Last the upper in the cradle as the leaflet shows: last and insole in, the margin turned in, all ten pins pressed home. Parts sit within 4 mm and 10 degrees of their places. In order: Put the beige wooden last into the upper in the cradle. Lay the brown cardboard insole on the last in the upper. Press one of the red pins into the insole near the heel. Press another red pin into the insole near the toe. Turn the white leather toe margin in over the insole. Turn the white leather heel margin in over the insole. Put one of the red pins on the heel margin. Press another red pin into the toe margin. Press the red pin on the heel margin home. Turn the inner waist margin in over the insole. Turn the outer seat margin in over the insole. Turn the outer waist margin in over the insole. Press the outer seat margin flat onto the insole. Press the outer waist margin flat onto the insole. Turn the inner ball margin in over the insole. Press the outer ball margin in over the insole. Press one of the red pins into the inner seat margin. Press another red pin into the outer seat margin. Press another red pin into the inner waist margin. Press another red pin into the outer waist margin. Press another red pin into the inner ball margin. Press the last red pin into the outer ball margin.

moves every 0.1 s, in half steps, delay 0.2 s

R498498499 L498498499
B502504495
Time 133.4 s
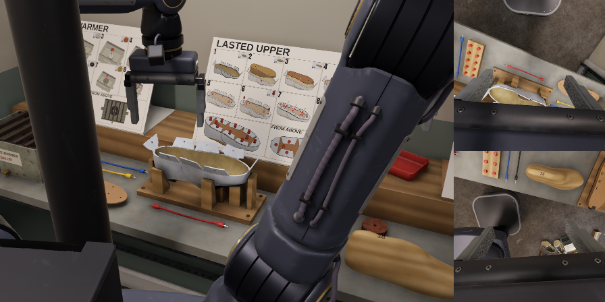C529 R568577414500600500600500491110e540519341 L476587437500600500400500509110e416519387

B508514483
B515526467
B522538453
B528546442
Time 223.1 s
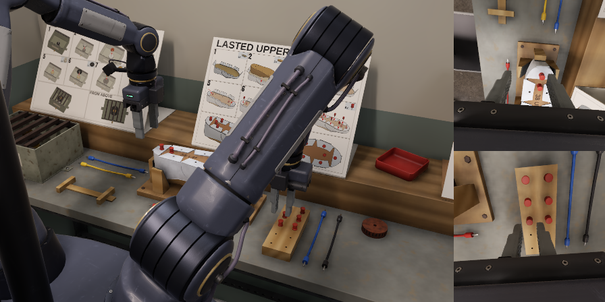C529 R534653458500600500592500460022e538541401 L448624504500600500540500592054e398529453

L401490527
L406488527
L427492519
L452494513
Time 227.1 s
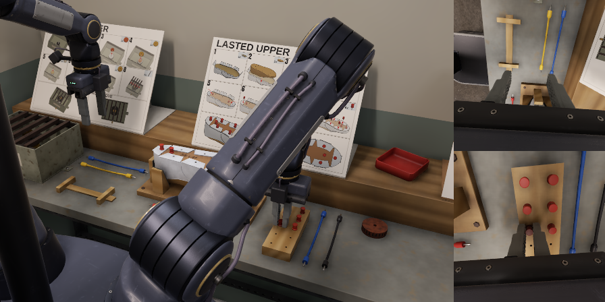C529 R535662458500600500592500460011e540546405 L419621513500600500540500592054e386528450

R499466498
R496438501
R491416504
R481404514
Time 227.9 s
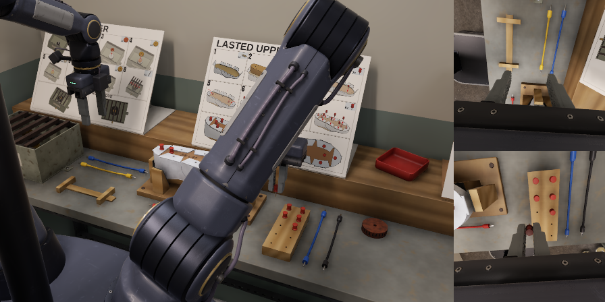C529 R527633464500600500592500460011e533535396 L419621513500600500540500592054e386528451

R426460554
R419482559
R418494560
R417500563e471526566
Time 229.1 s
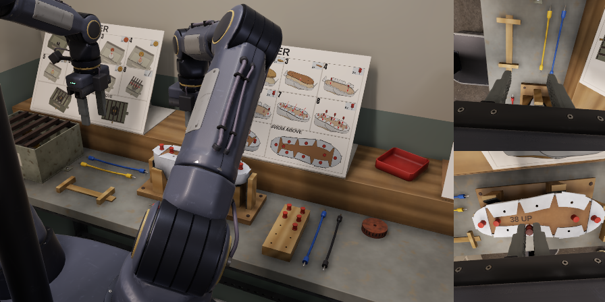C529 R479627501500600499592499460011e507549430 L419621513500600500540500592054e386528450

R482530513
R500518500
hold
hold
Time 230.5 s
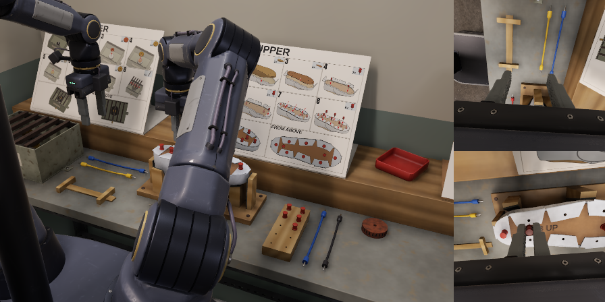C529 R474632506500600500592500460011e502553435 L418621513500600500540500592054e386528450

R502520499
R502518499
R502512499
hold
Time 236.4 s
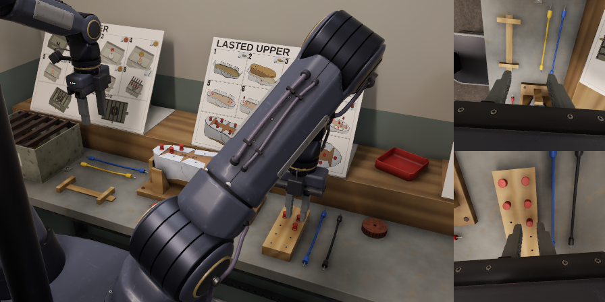C529 R542656455500600500592500460022e541543398 L419621513500600500540500592054e386528451

R500524497e513518511
R500516497
hold
hold
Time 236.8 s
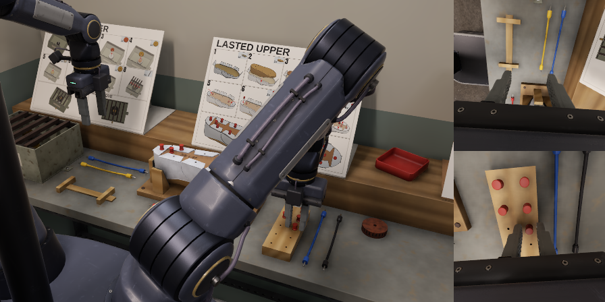C529 R543662455500600500592500460022e543546401 L419621513500600500540500592054e386528451

hold
R499498498500500500478
hold
hold
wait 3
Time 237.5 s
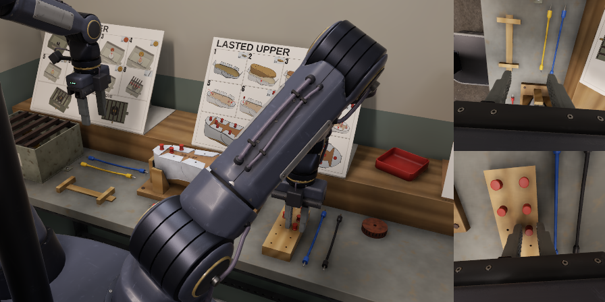C529 R542662455500600500592500460012e543546401 L419621513500600500540500592054e386528451

hold
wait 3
R499484498
R497464500
R492434503
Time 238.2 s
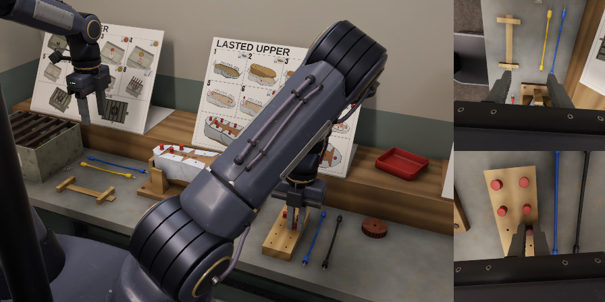C529 R542662455500600500592500460011e543546400 L419621513500600500540500592054e386528451

R483414507
R466408518
R450414527
R439420532
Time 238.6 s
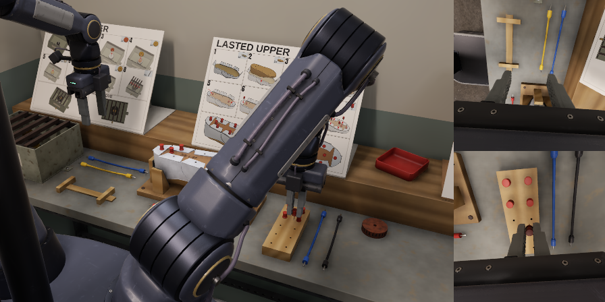C529 R540647456500600500592500460011e538538395 L419621513500600500540500592054e386528451

R433422537
R425436540
R417456543
R411474548
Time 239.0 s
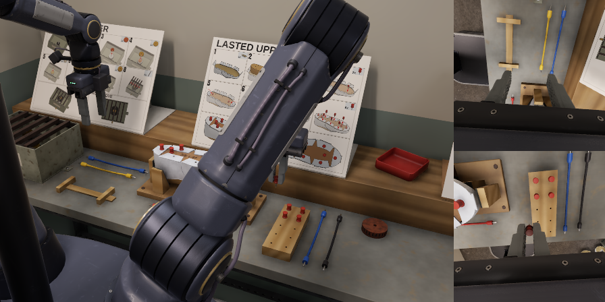C529 R527631464500600500592500460011e531534396 L419621513500600500540500592054e386528451

R409490552e476516555
R406498551
R406500551
R406498551
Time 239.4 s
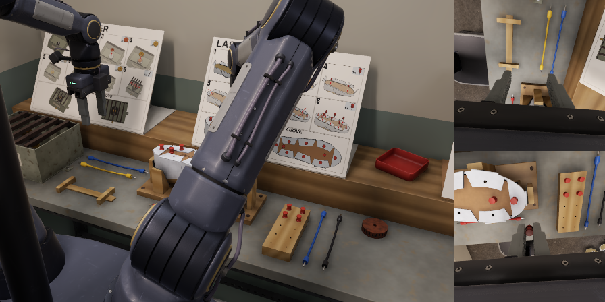C529 R509626474500600500592500460011e525536407 L419621513500600500540500592054e386528451

R406498551
R406500551
R408502550
R411506548
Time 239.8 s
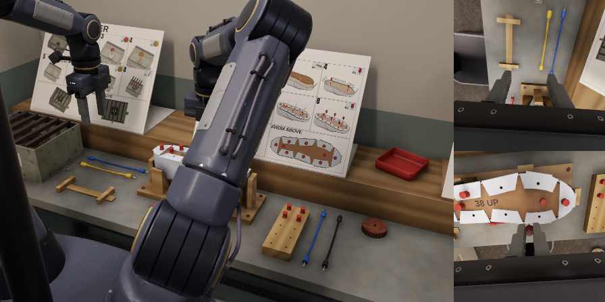C529 R489626486500600500592500460011e515540419 L419621513500600500540500592054e386528450

R420512543
R447524526e468532538
R480530510
R497520500
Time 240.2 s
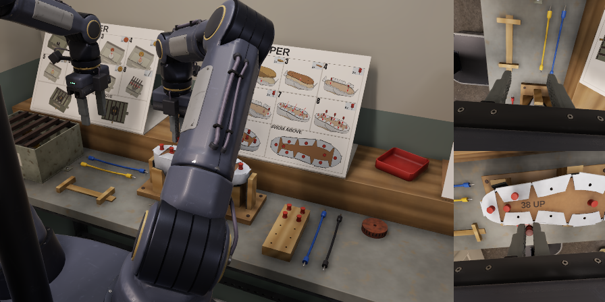C529 R471628496500600499592500460011e504547430 L418621513500600500540500592054e386528450

hold
R500498497
hold
R502500499
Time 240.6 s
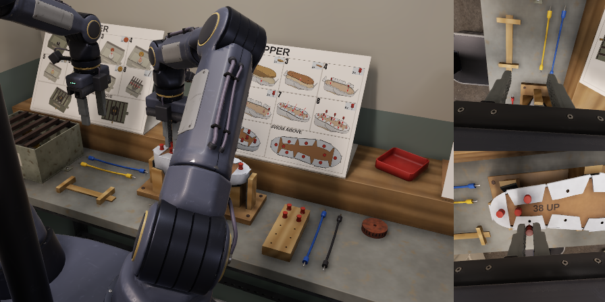C529 R470632497500600500592500460011e504548431 L418621513500600500540500592054e386528450

R500508497
R502516496
R502522496
R502520499
R500512497
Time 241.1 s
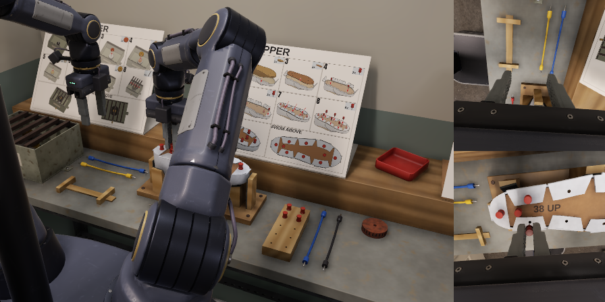C529 R470634497500600500592500460011e504549431 L418621513500600500540500592054e386528450

R500502497
hold
hold
hold
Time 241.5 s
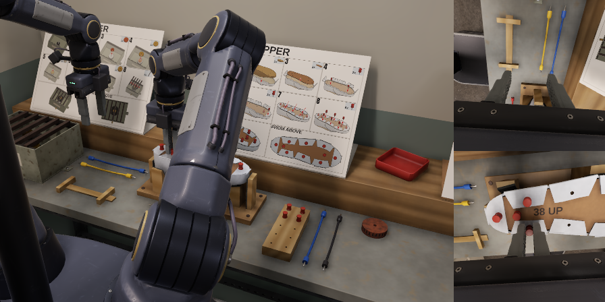C529 R470637497500600500592500460011e504549432 L418621513500600500540500592054e386528450

hold
R500516497
R500532497
R500526497
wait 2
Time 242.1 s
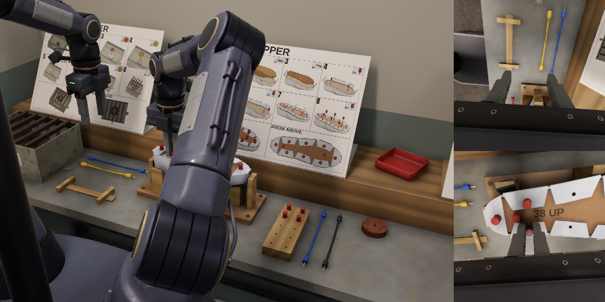C529 R470639497500600500592500460011e504550433 L418621513500600500540500592054e386528451

hold
R500506497
R500496497
R500494497
hold
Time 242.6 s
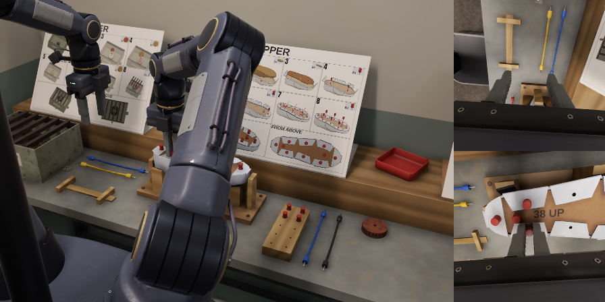C529 R470639497500600500592500460011e504550432 L419622513500600500540500592054e386528451

hold
hold
R500496497500500500511
hold
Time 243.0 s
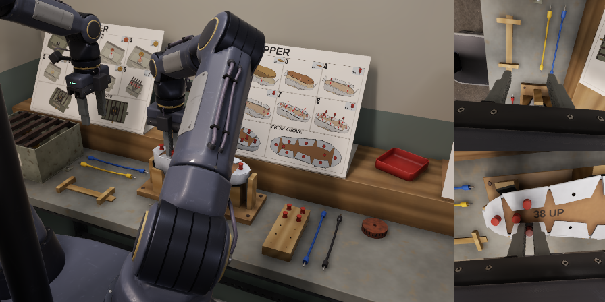C529 R470638497500600500592500460011e504550432 L418621513500600500540500592054e385528450

hold
hold
R500498497
R500488497
R502474496
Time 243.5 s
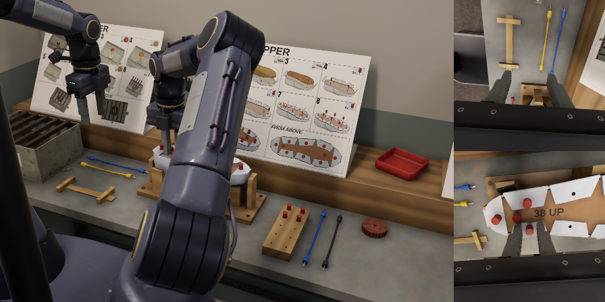C529 R470638497500600500592500460022e504550432 L418621513500600500540500592054e386528450

R519464489
R545462480
R571472468
R587488459e560478456
